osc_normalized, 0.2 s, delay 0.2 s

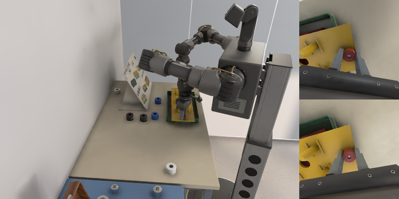R 442 -315 61, 1 0 -100, 32 -95 0, 30. L 306 44 62, 0 0 -100, 10 99 0, 30. Base. Camera -10 1181 838, 37 -79 -49, -90 -43 0

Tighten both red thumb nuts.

[0.000, 0.000, 0.000, -0.001, 0.001, -0.030, 0.18, 0.000, 0.002, -0.001, -0.003, 0.001, -0.045, 0.25, 0.000, 0.000, 0.000]
